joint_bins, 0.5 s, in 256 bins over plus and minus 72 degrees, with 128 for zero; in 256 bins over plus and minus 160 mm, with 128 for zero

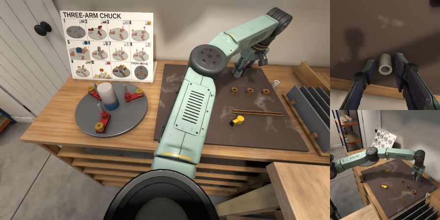R joints 16 103 97 45 87 90 114, 811 -418 904, 20 2 -98, -11 99 0, 36. Torso joints 613. Camera 232 -4 1337, 63 -4 -78, -6 -100 0

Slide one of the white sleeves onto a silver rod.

128 128 128 128 128 128 128 25 128
